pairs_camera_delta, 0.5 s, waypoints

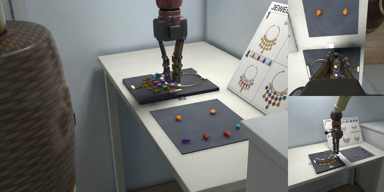R 87 -62 1137, 6 92 38, -96 16 -23, 14. Camera 1246, -6 -92 -39

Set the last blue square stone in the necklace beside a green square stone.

position x=+1 y=-7 z=+14 rotation rx=+0.7 ry=-0.3 rz=-0.2 grip=-14
